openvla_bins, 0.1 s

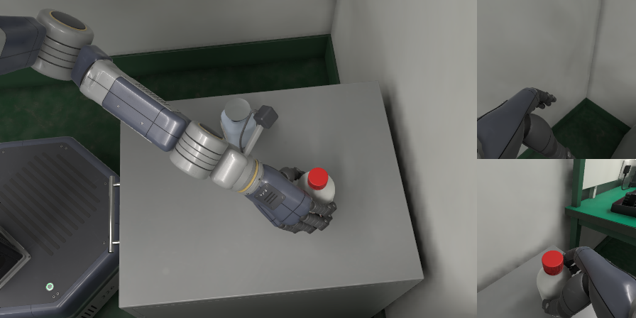R 130 56 895, 55 -2 83, 57 74 -36, 57, tips 15 11 124, 21 83 125, 4 83 125, -13 79 122, -28 79 109. L -335 -374 933, 52 46 72, -29 89 -36, 96, tips 15 12 123, 21 -106 124, 4 -106 125, -13 -107 122, -28 -104 102. Camera 952, -5 -41 -91

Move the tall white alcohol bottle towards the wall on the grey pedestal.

128 126 123 128 128 128 113 128 128 128 128 128 128 128 128 128 128 127 127 128 128 128 128 128 128 128 128 128 255 128 128 128 128 128 128 128 128 128 128 128 128 128 128 128
